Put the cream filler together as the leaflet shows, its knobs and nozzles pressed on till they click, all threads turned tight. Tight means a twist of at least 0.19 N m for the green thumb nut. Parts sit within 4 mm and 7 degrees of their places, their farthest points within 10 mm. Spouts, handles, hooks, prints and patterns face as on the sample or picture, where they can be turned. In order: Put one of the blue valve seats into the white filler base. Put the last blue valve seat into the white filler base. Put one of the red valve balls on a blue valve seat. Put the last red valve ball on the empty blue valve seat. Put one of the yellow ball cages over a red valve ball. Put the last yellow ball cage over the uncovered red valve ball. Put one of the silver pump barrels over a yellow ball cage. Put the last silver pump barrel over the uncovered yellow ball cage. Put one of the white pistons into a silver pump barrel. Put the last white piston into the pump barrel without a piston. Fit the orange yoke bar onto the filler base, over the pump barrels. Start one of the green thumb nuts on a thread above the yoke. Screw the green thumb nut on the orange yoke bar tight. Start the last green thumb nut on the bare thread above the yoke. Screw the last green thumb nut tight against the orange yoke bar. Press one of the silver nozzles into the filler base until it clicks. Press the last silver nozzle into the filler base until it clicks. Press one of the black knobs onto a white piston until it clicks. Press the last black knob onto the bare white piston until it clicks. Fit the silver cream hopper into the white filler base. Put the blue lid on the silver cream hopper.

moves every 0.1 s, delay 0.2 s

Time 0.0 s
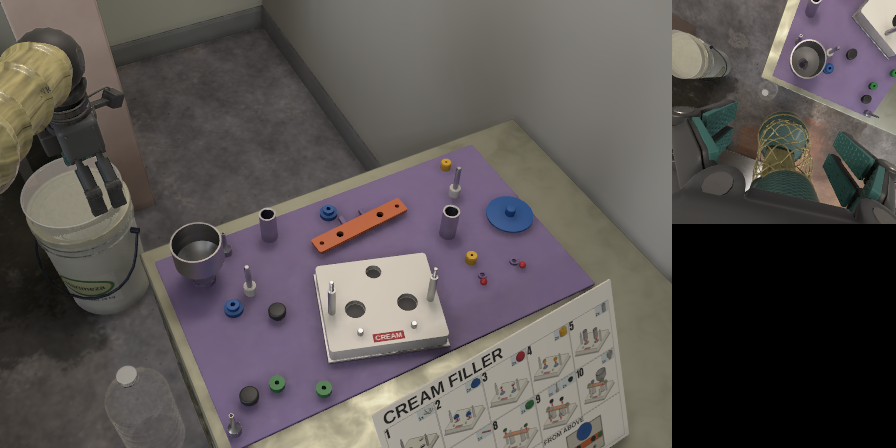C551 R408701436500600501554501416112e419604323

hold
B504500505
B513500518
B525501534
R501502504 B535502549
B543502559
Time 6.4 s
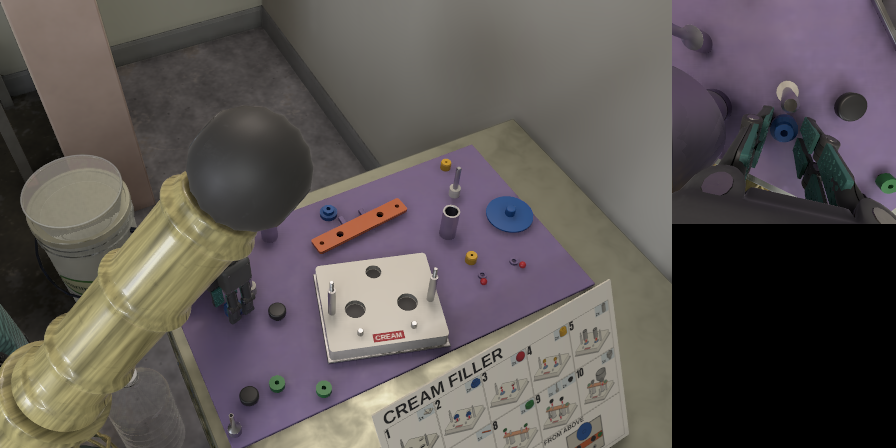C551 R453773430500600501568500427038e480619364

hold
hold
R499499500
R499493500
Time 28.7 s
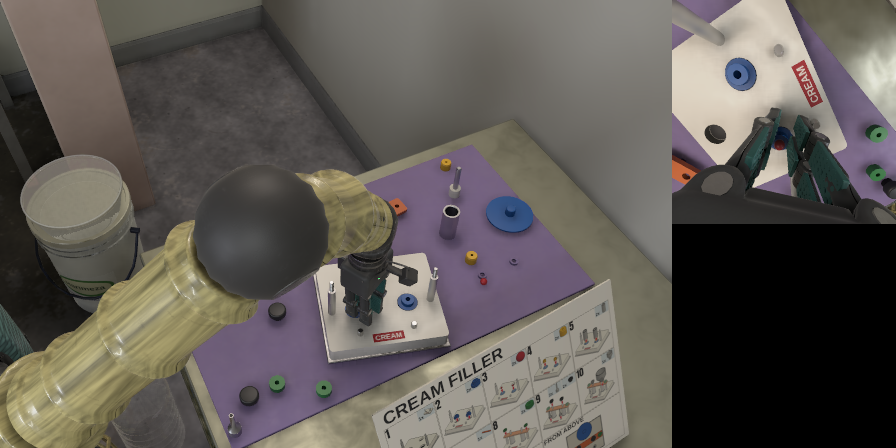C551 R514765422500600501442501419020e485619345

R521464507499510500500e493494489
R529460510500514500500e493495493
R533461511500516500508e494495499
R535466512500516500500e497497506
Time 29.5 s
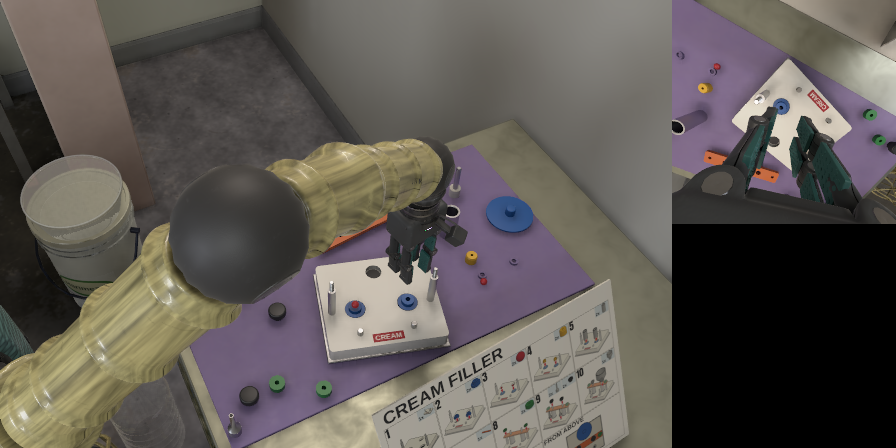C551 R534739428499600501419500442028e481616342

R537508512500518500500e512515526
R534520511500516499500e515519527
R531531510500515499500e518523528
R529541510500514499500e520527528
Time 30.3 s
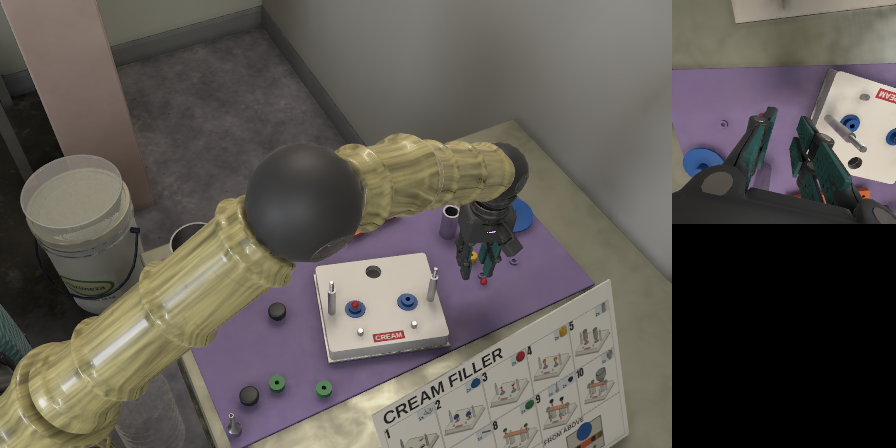C551 R564756438499600500401499487028e494632365

R508521503501504499500
R502509501
hold
hold
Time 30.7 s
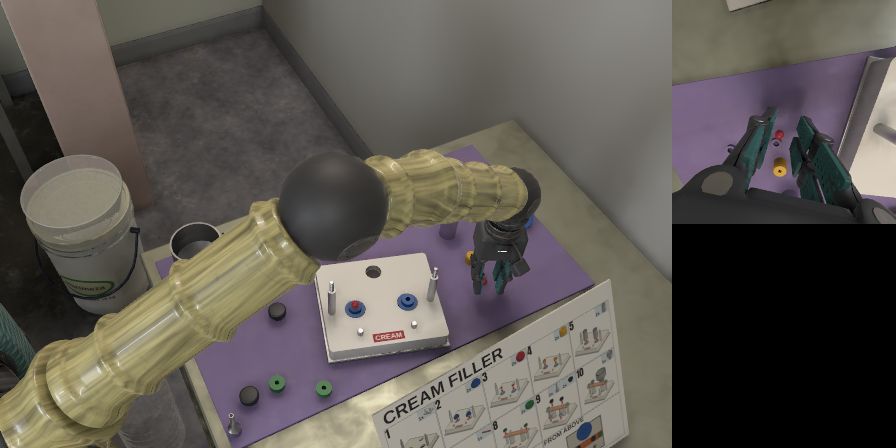C551 R572770440499600500400499499028e500642372

hold
R499506500
R499512500
R499512500
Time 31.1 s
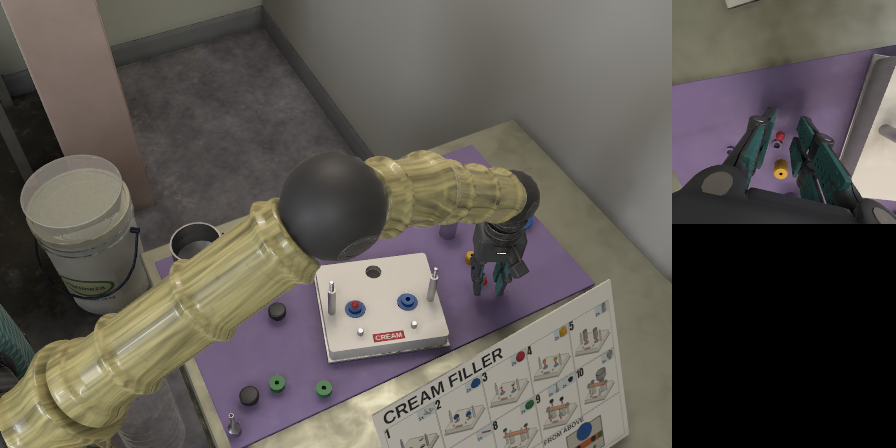C551 R572771440500600501400500499028e500642373

R500509500
hold
R499501500
R499500500500500500481
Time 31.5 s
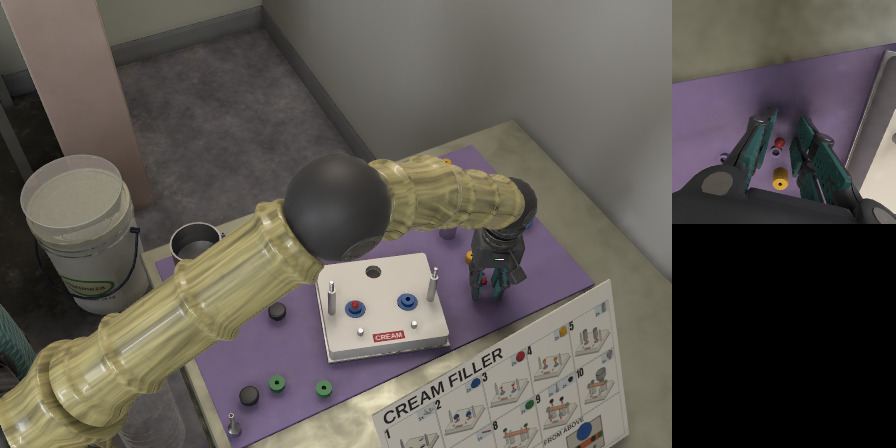C551 R571775440500600501400500499028e501645374

hold
hold
hold
R499498500
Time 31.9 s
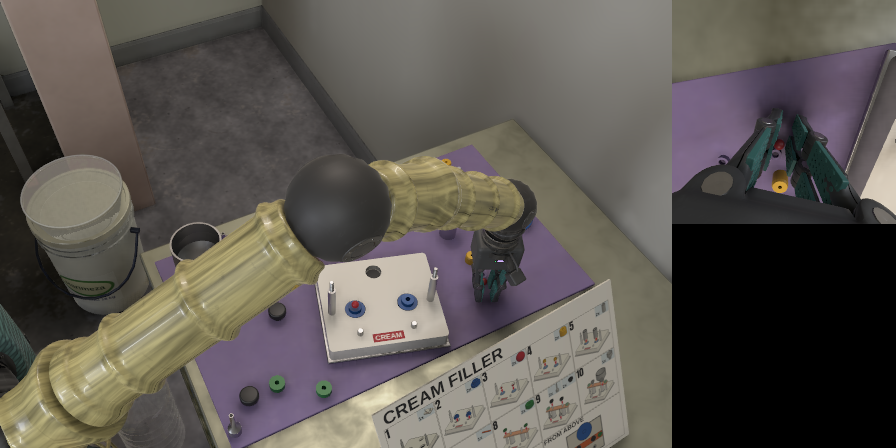C551 R571776440500600501400500499012e501645374

R498492499
R496483498500502500500e495490494
R489470496500504500500e488479490
R482460494500506500500e480469488
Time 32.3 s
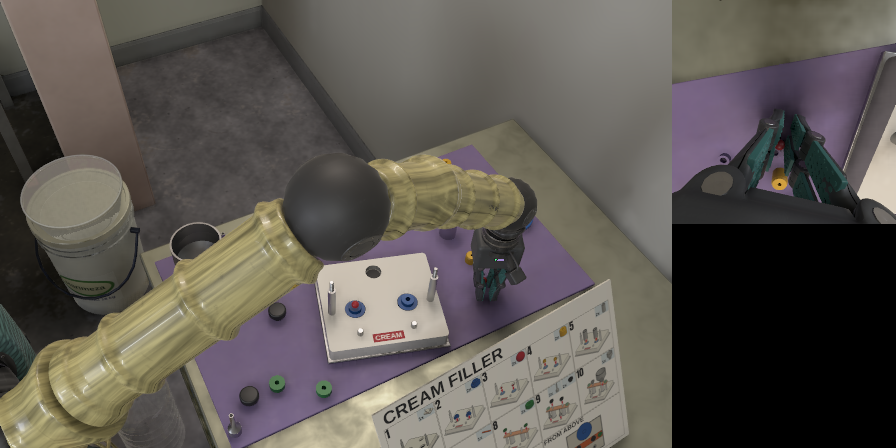C551 R571774440500600501400500500012e501644374

R476454492499509500500e474464487
R473453490499510500500
R472453489499510500500
R471455489500511501500
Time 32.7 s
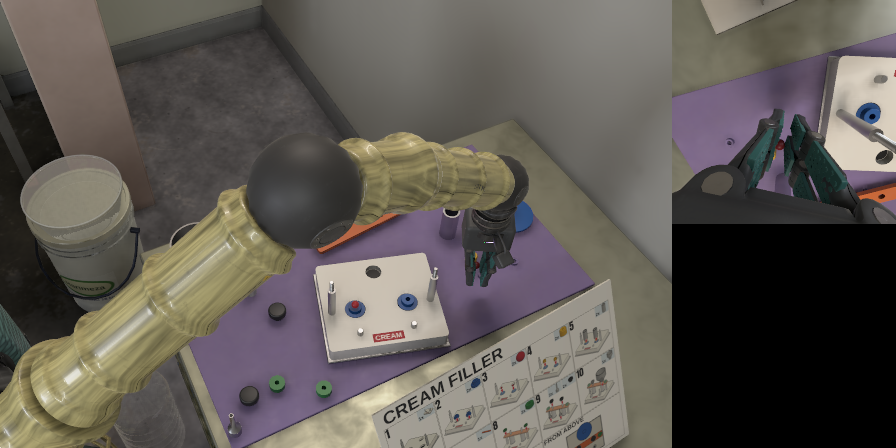C551 R563757437500600501401500510012e493632369

R467464487500513501500e467469487
R461475486499514501500e460469497
R457490484499516501500e450469518
R455503484499517500500e445474534
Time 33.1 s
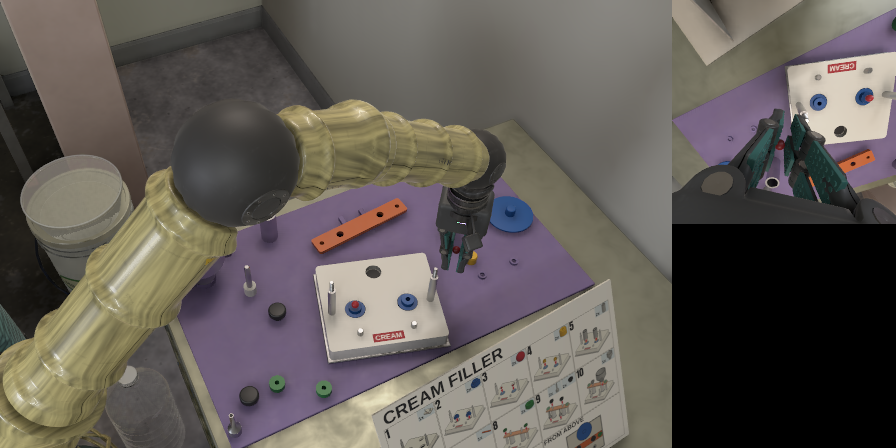C551 R550740431500600501404500528012e478616363

R463518487499514500500e456488542
R476532490500510500500e476501539
R490544495500505501500
R497547498
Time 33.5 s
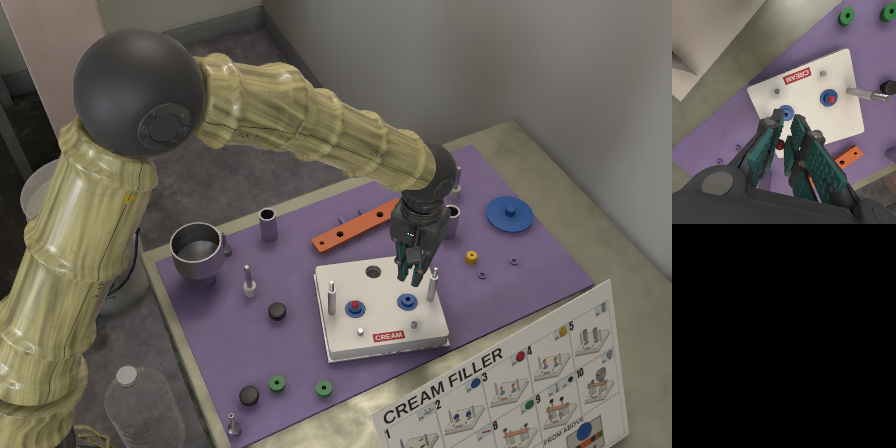C551 R532743425501600501412500548012e457606375

R499536499
R499522500
R499510501
R499505501
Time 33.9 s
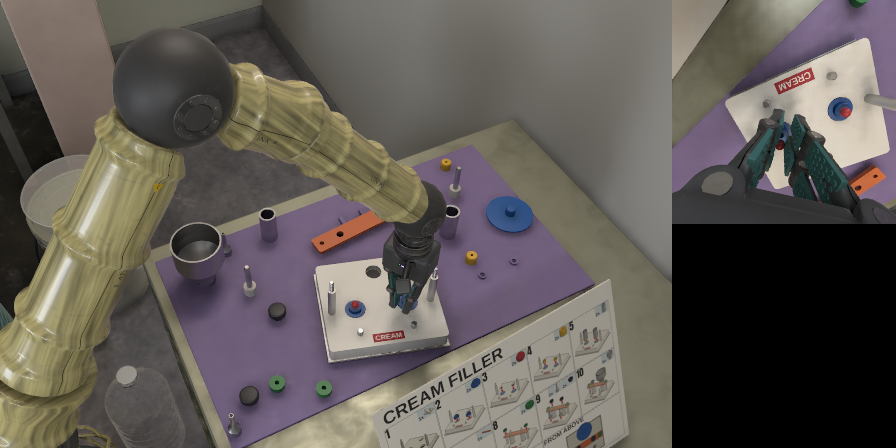C551 R531761424499600500414499550012e461612384

hold
hold
hold
hold
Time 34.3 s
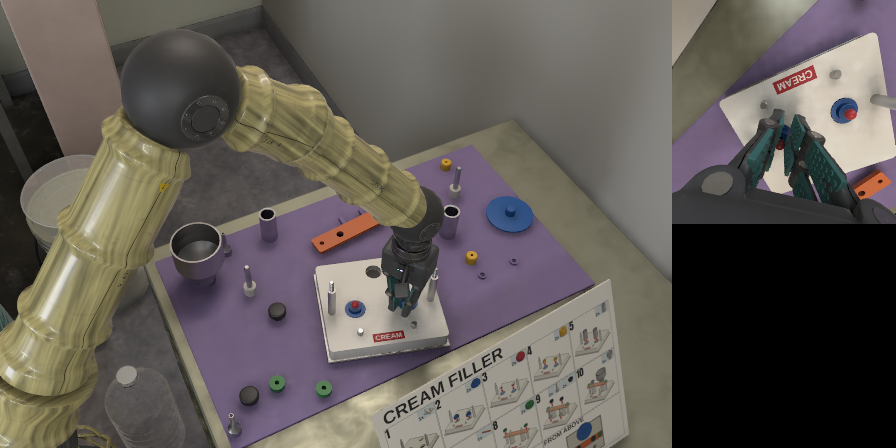C551 R531763424500600501414499550012e463614385

R500503500
R500505500
R500505500
R499504500
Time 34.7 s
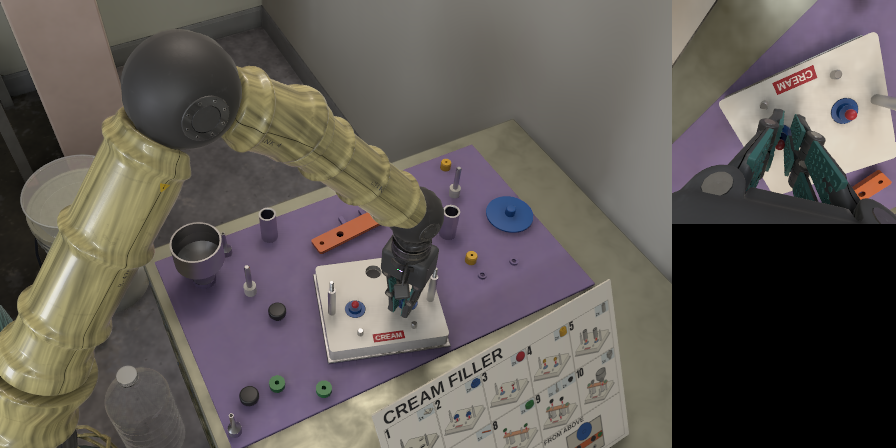C551 R531764424500600501414499550012e463614386

hold
R499501500
hold
hold
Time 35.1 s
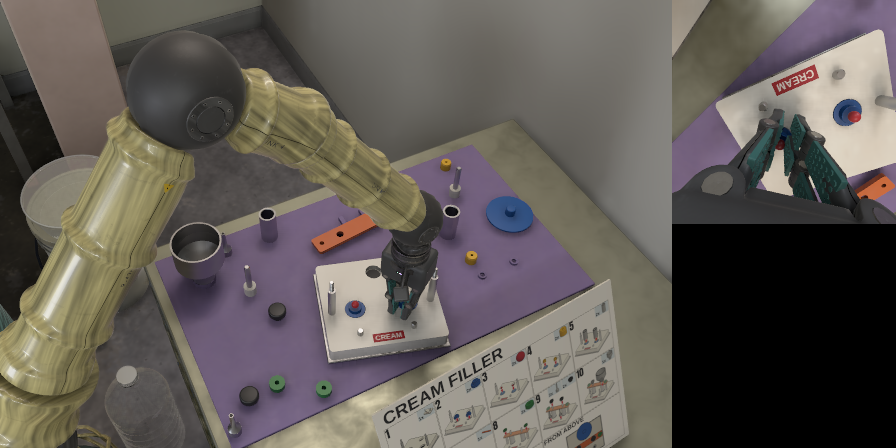C551 R531765424500600501414499550012e464615386

R500500500500500500510
R500500500500500500508
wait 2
R500496500
R500489501e496495495
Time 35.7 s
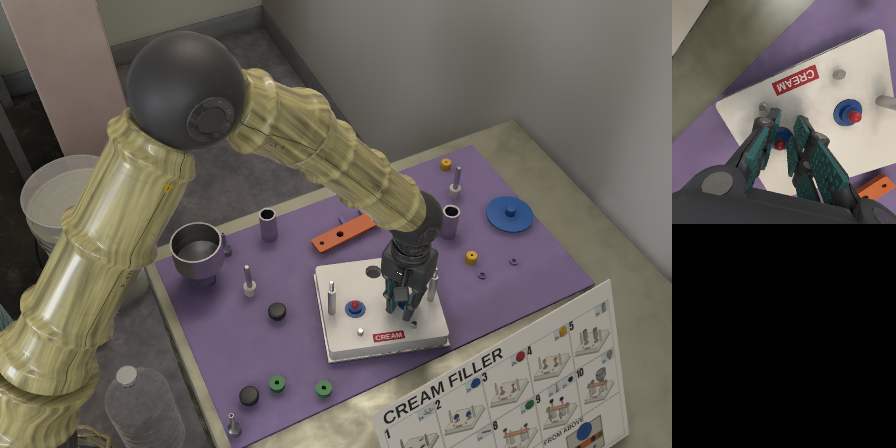C551 R531766424500600501414499550020e464615386

R500477503500499500500e490490492
R501463507500498500500e484486491
R503456514500496500500e482486492
R506456523500493500500e486490495
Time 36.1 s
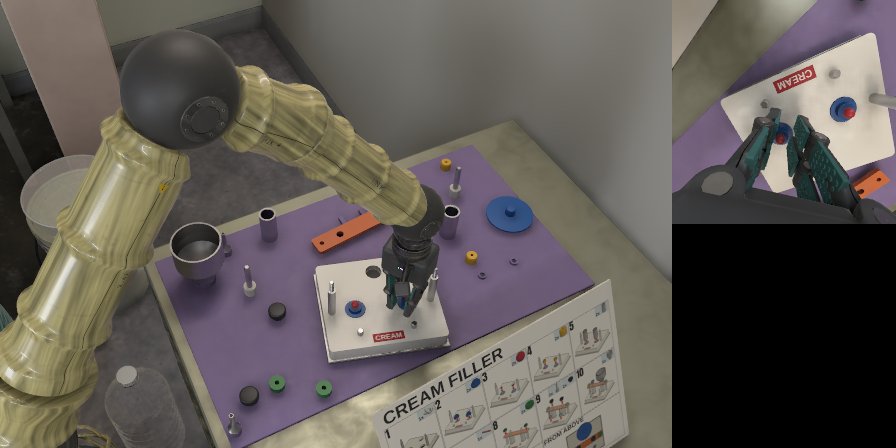C551 R531761425500600501413499550020e462613384

R509465531500491500500e494498501
R512475538500489500500e502505508
R513488543500487500517e511512514
R514499548500486500500e517518520
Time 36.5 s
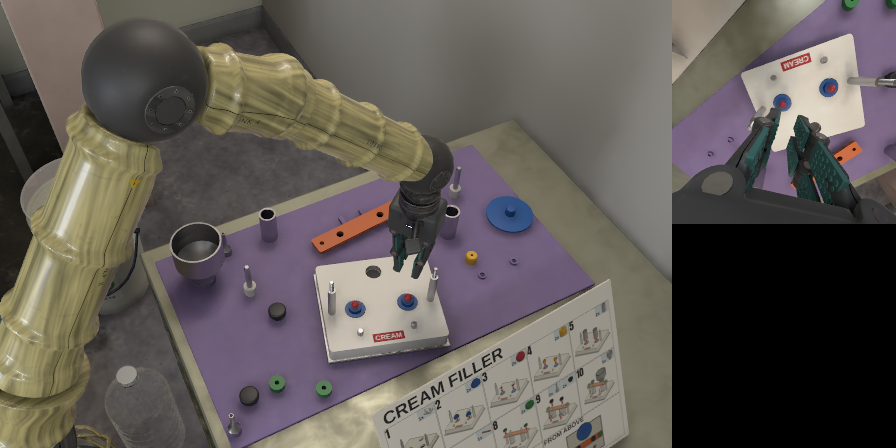C551 R534743434500600501409500541020e456608382

R515507550500485500500e521524523
R515509550500485500500e521526524
R515509549500485500500e520528524
R514509550501485499500e520529524
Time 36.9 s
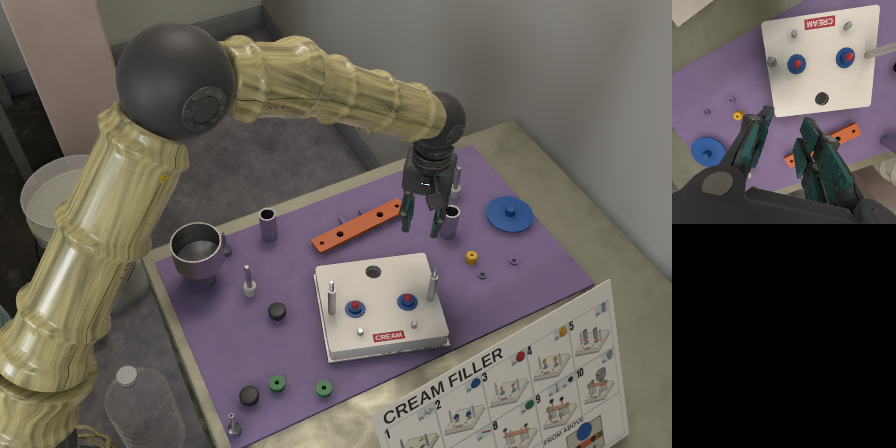C551 R540740454499600500402499522037e462616391

R515509550501485499500
R515509550501485500500
R515509550501485500500
R515509550501485500500
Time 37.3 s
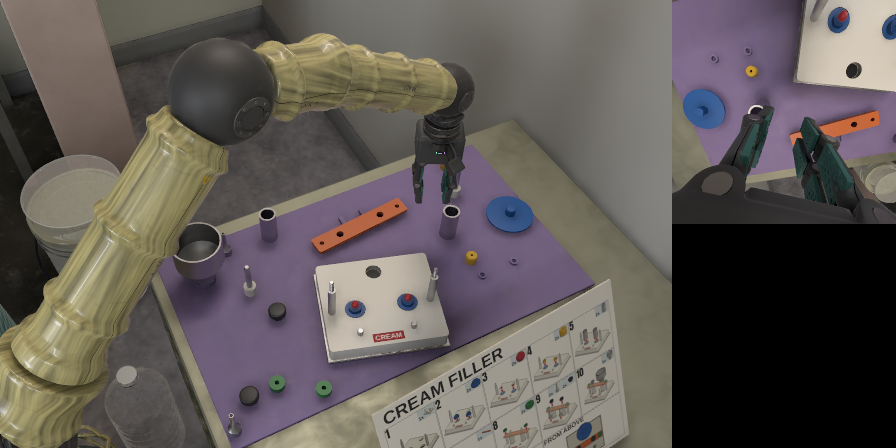C551 R546744476500600500400500499037e470629402

R514510549501485499500
R514512549501485499500
R513517546501486500500
R512526541501488500500
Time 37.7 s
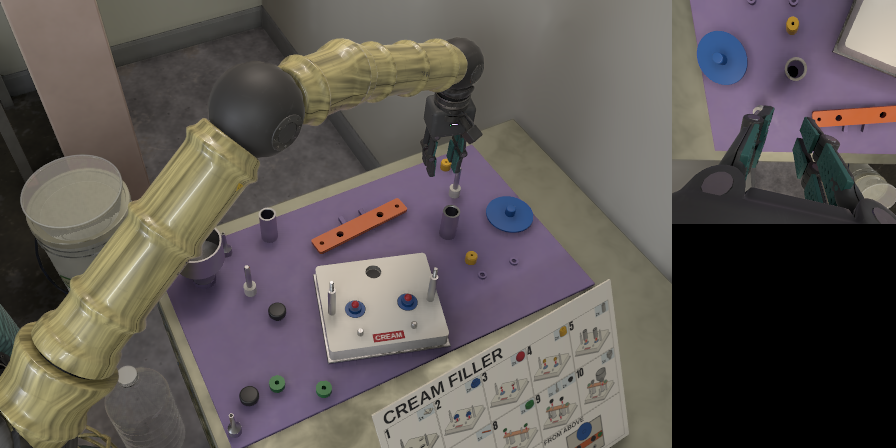C551 R553748497499600500403499477037e477646414

R511534535501490499500
R509538530501491499500
R506535522501493499500
R504526513
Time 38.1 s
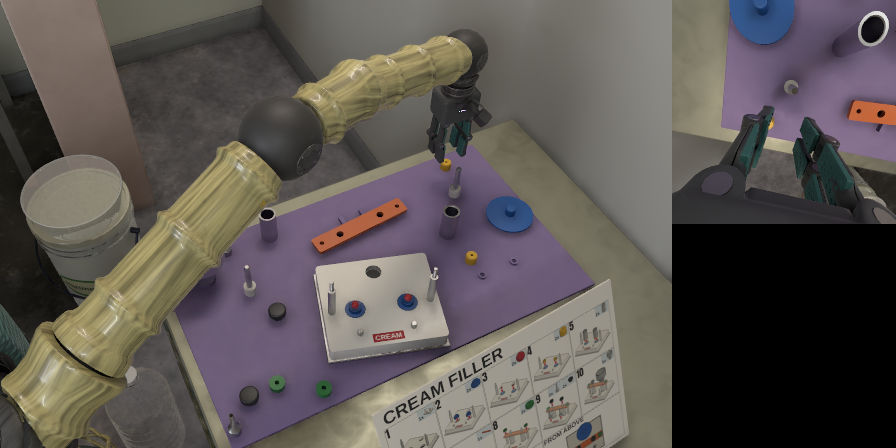C551 R559758515499600500409499460037e482671426

R502514506500499500500
R500505502500499500500
hold
hold
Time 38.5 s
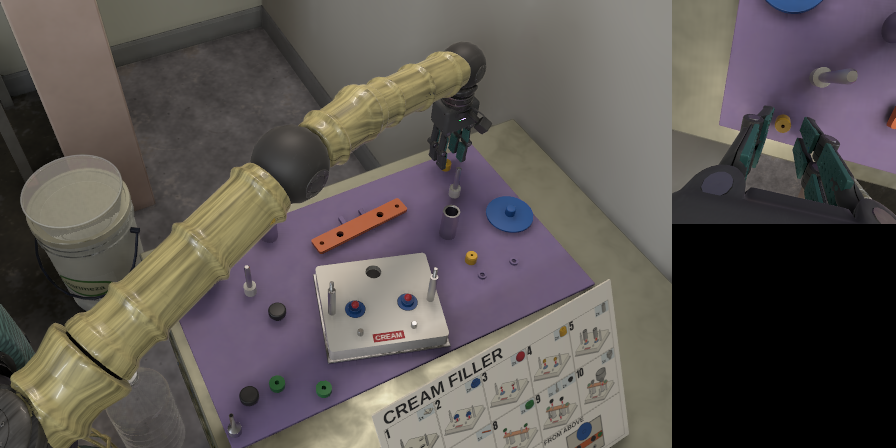C551 R561769521499600500411499454037e484688432

hold
R500505500
R500511499
R500512499
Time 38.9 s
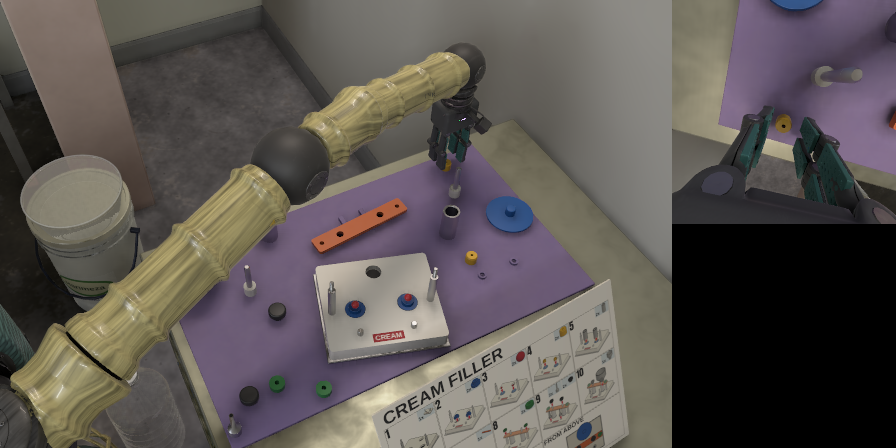C551 R561769521499600500412500453037e484688432

R500508500
R500504500
hold
R499500500
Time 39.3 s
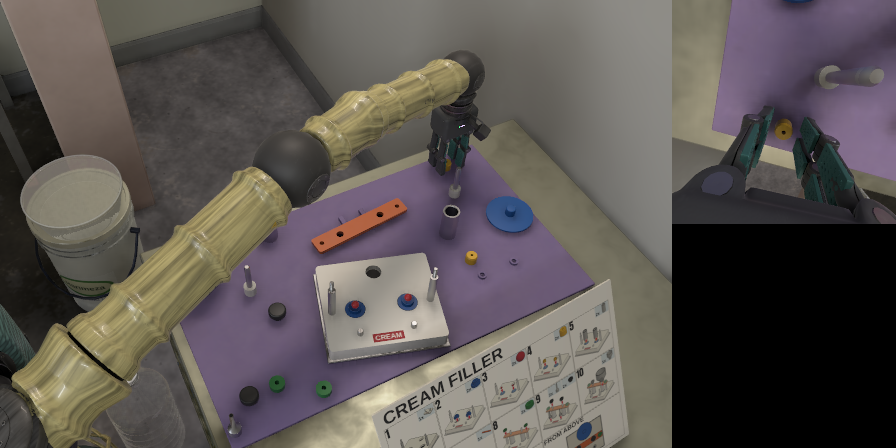C551 R561774521499600500412500453037e484690432

R499500500500500499463
hold
hold
hold
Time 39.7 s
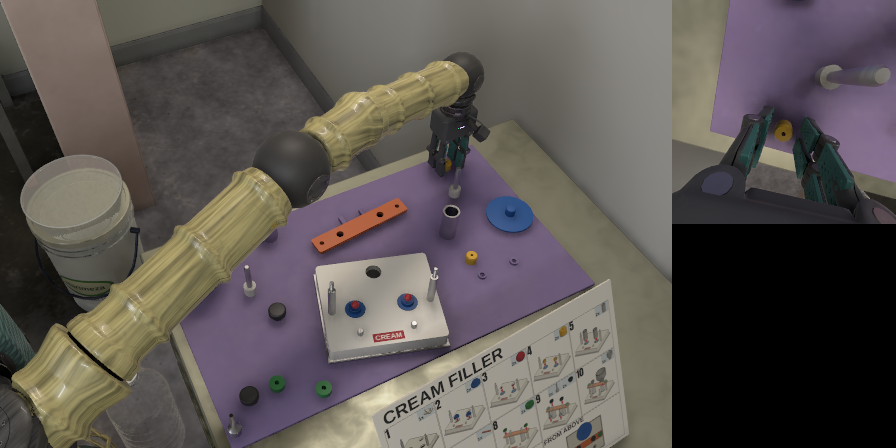C551 R561775521500600500412500453034e484690432

hold
hold
R499495499
R499488498
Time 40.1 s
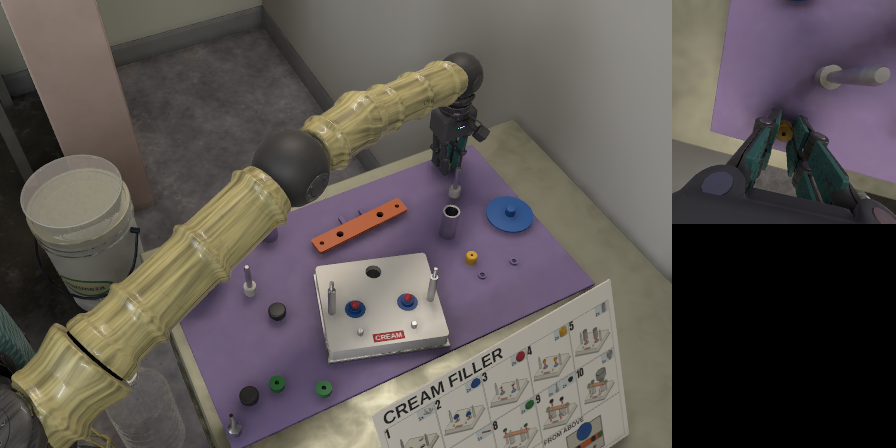C551 R561775521500600500412500453019e484690432

R498476492501498500500
R495465484500495501500e500458483
R493456476500493501500e500447476
R491456470500491500500e498442472
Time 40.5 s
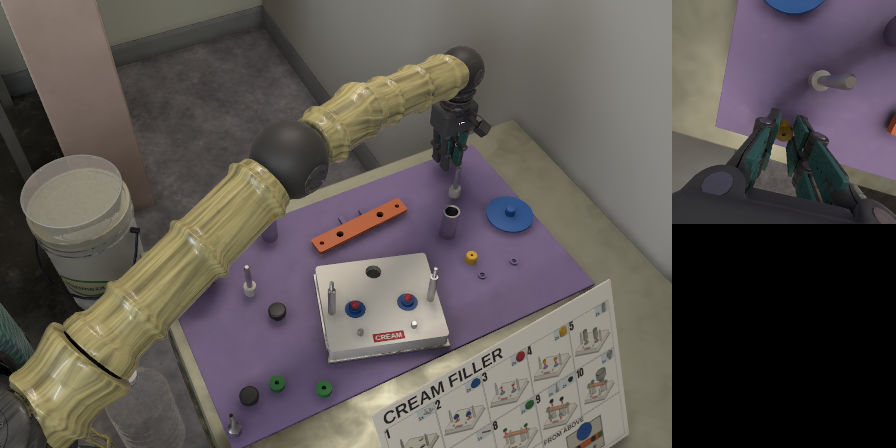C551 R560768519500600501413501451019e484683430

R489463464499489500500
R487473458499487501500
R486482453499486501500
R485488448499485500500
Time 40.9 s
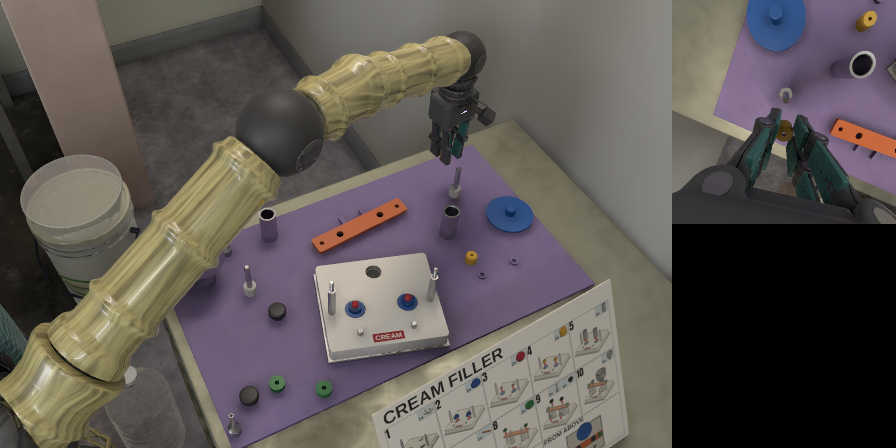C551 R556751505500600501421501439019e483659418

R485490446499484500500e500458454
R484490446499484501500e502464452
R485491447499484501500e501468453
R485492446499484501500e500471452
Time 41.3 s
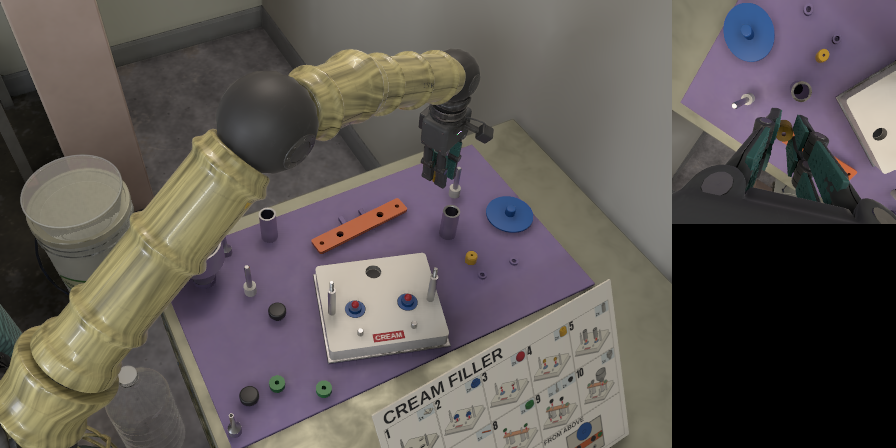C551 R549745483501600501437501422019e481638400

R485491447499483501500e499474451
R484491447499484500500e499477450
R485491446499484500500
R485492446499484501500
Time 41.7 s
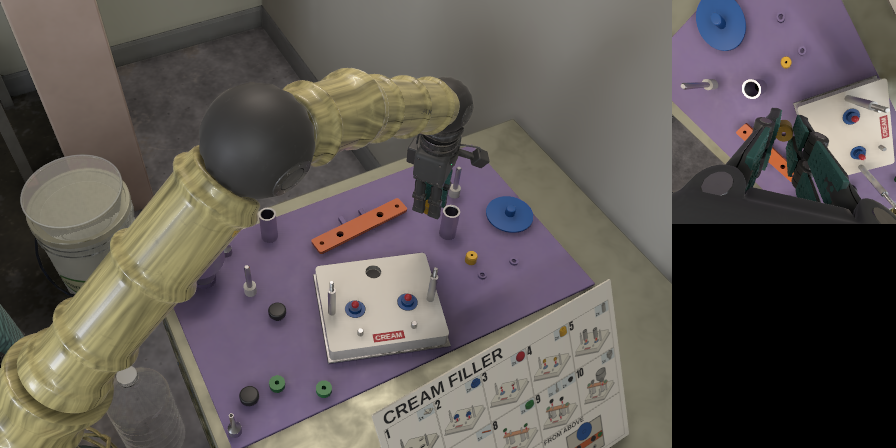C551 R543742460500600501458501409019e481624379

R485498449499484501500
R487508453499486500500e501493459
R490522462499489500500e507501471
R493536475499492501500e512508490
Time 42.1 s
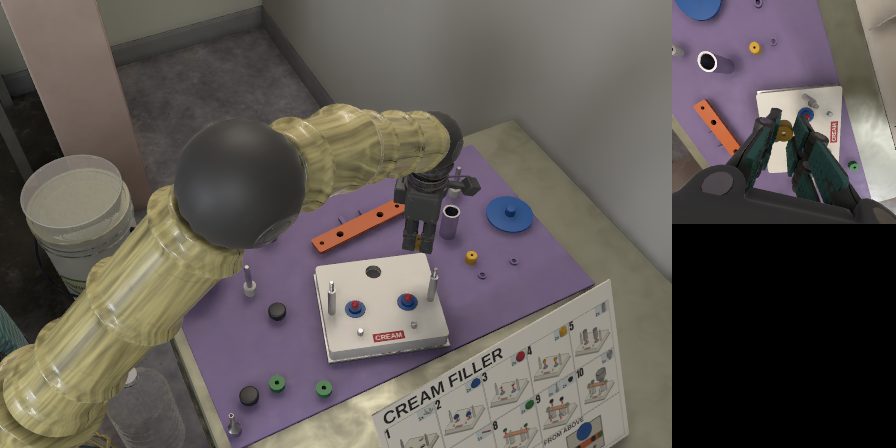C551 R536740438500600502481502402019e479616356

R497539487499496501500e513511504
R499532496e511511509
R499520499e507508508
R499510500500500499500e503504505
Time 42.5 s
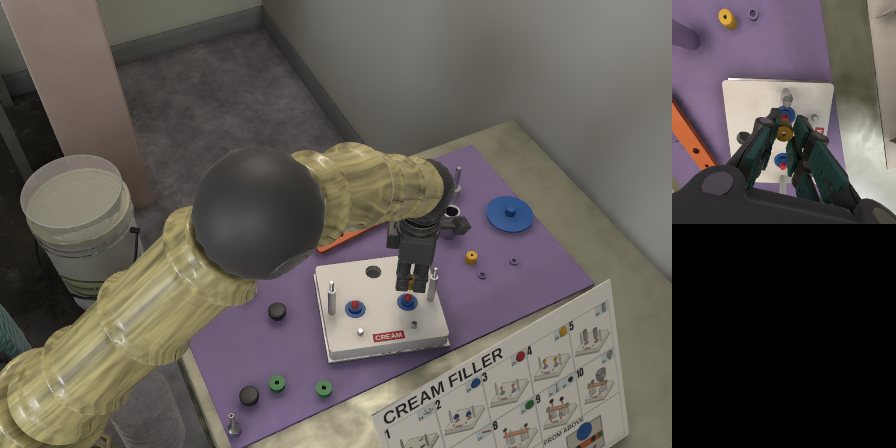C551 R534754429499600501491501400019e484618350

Re501501502
R500501500
hold
hold
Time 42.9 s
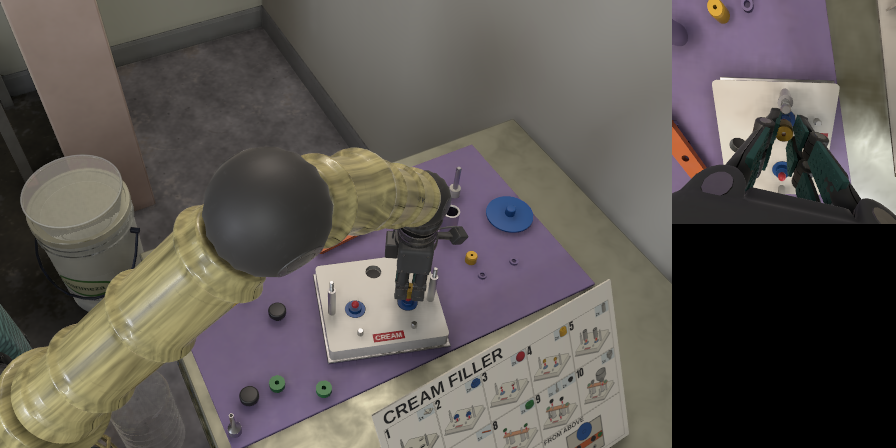C551 R534759428500600501490501400019e486621352

hold
R499501500
R500503500
R500505500
R500505501
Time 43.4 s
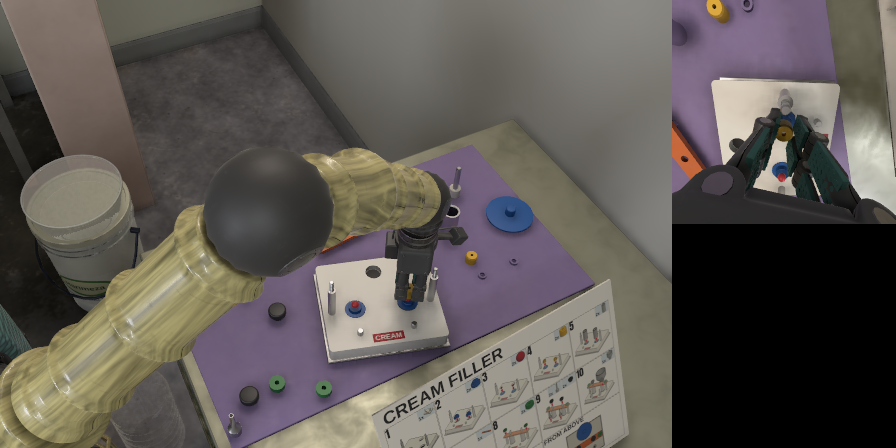C551 R533759428500600500490500400019e486621352

R500507501
R499508500
R499506500
hold
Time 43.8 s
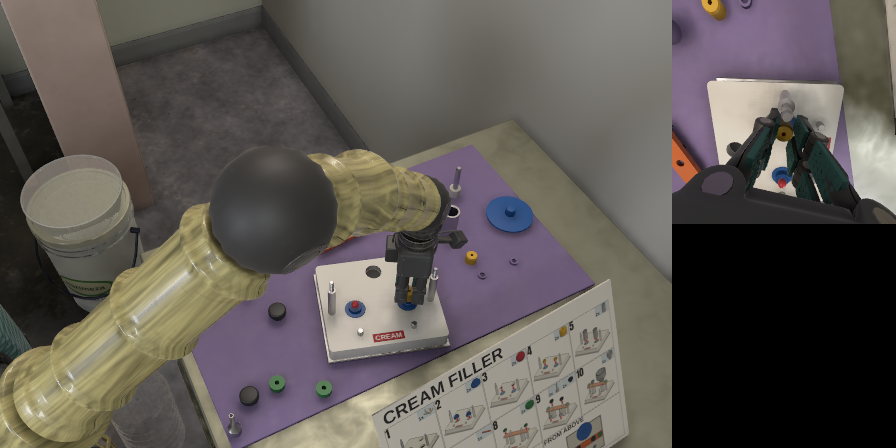C551 R534762429500600500490500400019e487622354

R500500500
hold
hold
R499500500500500500511
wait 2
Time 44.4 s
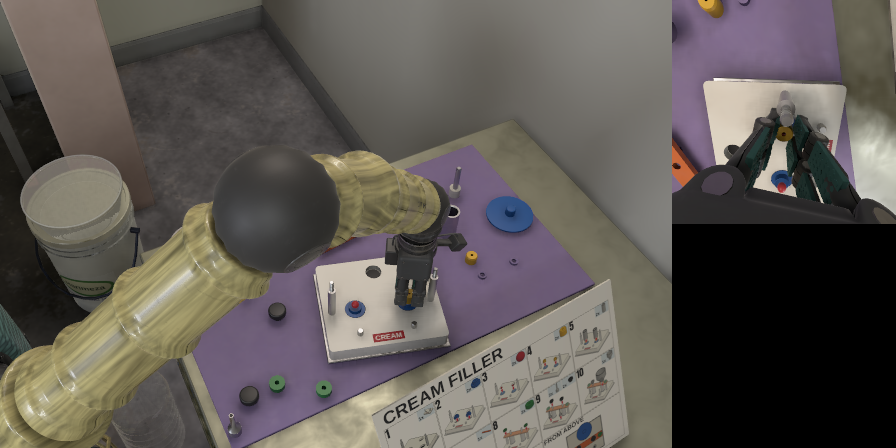C551 R534763428500600501490501400019e487622354

hold
R500496500
R500488500
R500476501
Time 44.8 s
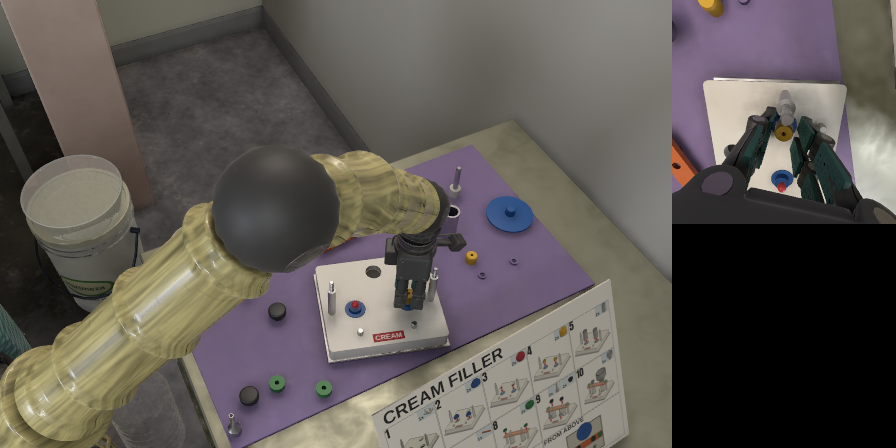C551 R534763428500600501490501400030e487622354

R500464501e489488484
R503457504e489488483
R508457508e491491489
R516466516
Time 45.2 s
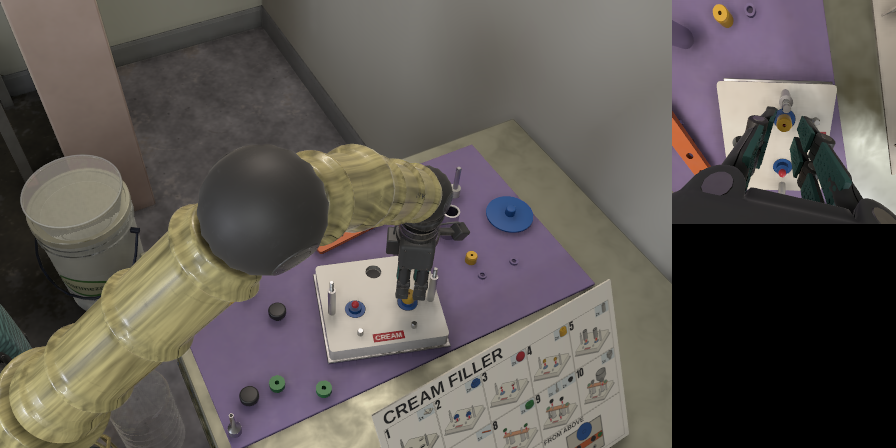C551 R534754429500600501491501400030e484619350

R525478524
R531494528500501500508
R531510529500501500500e519522527
R529522527500501500500e522527529
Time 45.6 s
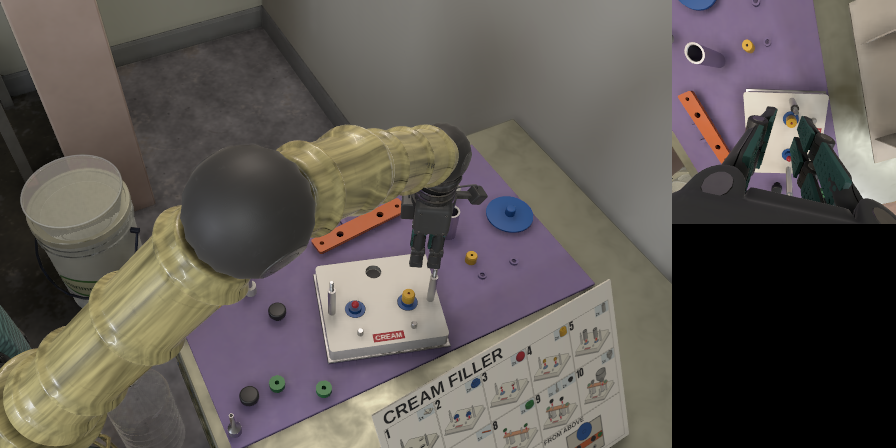C551 R541739435500600501490501400030e483618350

R527532525e522529530
R525537523e520530530
R524538523e519533529
R524537522501501499500e518533527
